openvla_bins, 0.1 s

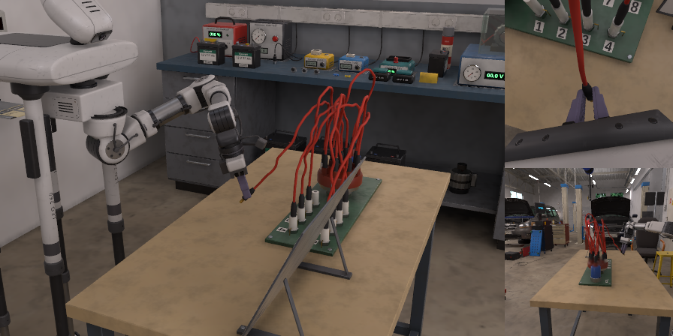R -17 69 1652, 29 89 36, 8 35 -93, 15. Base. Camera 1566, 0 -94 -35

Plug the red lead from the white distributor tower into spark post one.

141 124 136 127 141 120 0 128 128 128
